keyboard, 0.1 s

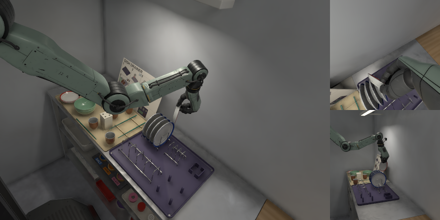R 181 606 794, -50 79 36, 80 58 -16, 0, tips 20 46 148, 30 64 149, 8 66 149, -13 52 67. Base. Camera 1729, 10 63 77, 99 -16 0

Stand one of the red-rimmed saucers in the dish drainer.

> d5 f7 s13 e4 j1
